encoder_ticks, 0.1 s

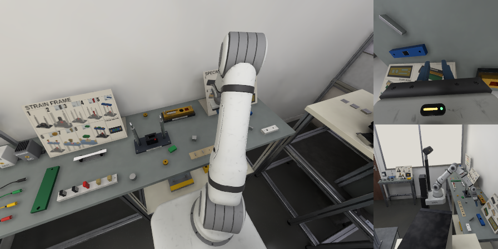R joints 27 34 108 -30 22 8, 560 -305 108, 19 -31 -93, 17 94 -28, 30. Torso joints 554. Base. Camera -2 124 734, 63 -22 -75, -33 -94 0
2358,2437,3274,1702,2300,2136,30,554,0,0,2048

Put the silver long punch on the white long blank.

2399,2472,3205,1653,2444,1915,30,554,0,0,2048
